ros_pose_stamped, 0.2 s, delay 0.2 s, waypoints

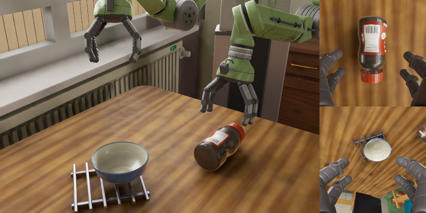R 469 -347 1054, 38 8 -92, -19 98 1, 81, tips 18 -49 146, 18 48 146, -18 48 146, -18 -49 147. L 405 -59 896, 27 -12 -96, -42 -91 0, 105, tips 18 61 147, 18 -61 147, -18 -60 147, -18 60 147. Camera 1253 -43 1319, -88 -21 -44, -23 97 0
right_pose: {position: {x: 0.4695, y: -0.3468, z: 1.0544}, orientation: {x: -0.091, y: 0.976, z: 0.021, w: 0.199}}
right_gripper: {position: 0.0810}
right_thumb: {thumb_x: 0.0184, thumb_y: -0.0486, thumb_z: 0.1462}
right_index: {index_x: 0.0184, index_y: 0.0484, index_z: 0.1464}
right_middle: {middle_x: -0.0184, middle_y: 0.0482, middle_z: 0.1463}
right_ring: {ring_x: -0.0184, ring_y: -0.0486, ring_z: 0.1468}
left_pose: {position: {x: 0.4049, y: -0.0595, z: 0.8956}, orientation: {x: 0.966, y: -0.213, z: 0.146, w: 0.031}}
left_gripper: {position: 0.1053}
left_thumb: {thumb_x: 0.0184, thumb_y: 0.0608, thumb_z: 0.1465}
left_index: {index_x: 0.0184, index_y: -0.0605, index_z: 0.1470}
left_middle: {middle_x: -0.0184, middle_y: -0.0605, middle_z: 0.1470}
left_ring: {ring_x: -0.0184, ring_y: 0.0605, ring_z: 0.1470}

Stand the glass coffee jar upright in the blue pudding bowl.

right_pose: {position: {x: 0.4695, y: -0.3459, z: 1.0546}, orientation: {x: -0.085, y: 0.976, z: 0.021, w: 0.198}}
right_gripper: {position: 0.0812}
right_thumb: {thumb_x: 0.0184, thumb_y: -0.0487, thumb_z: 0.1462}
right_index: {index_x: 0.0184, index_y: 0.0489, index_z: 0.1461}
right_middle: {middle_x: -0.0184, middle_y: 0.0486, middle_z: 0.1463}
right_ring: {ring_x: -0.0184, ring_y: -0.0490, ring_z: 0.1462}
left_pose: {position: {x: 0.4146, y: -0.0572, z: 0.8656}, orientation: {x: 0.966, y: -0.213, z: 0.141, w: 0.033}}
left_gripper: {position: 0.0927}
left_thumb: {thumb_x: 0.0184, thumb_y: 0.0538, thumb_z: 0.1465}
left_index: {index_x: 0.0184, index_y: -0.0535, index_z: 0.1470}
left_middle: {middle_x: -0.0184, middle_y: -0.0535, middle_z: 0.1470}
left_ring: {ring_x: -0.0184, ring_y: 0.0535, ring_z: 0.1470}
